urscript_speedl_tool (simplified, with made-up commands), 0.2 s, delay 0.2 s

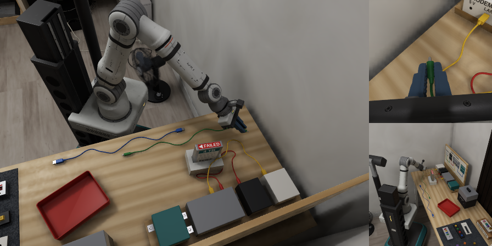R 316 838 534, 72 66 -24, -36 6 -93, 10. Base. Camera 940, 7 84 54, 100 -9 0

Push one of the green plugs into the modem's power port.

speedl(in_tool([0.119, 0.048, 0.204, -0.89, -0.01, 0.67]), a=5)
rq_move(255)
set_base([0.000, 0.000, 0.00])
